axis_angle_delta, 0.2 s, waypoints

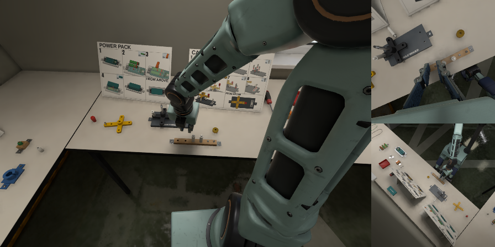R 419 102 904, 29 -7 -95, -32 -95 -3, 22. Base. Camera -3 130 1427, 65 -4 -76, -6 -100 0

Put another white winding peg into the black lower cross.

position: -1.9 -2.4 -1.3; rotation: -0.71 0.34 -0.62 1.5
base: 0.0 0.0 0.0
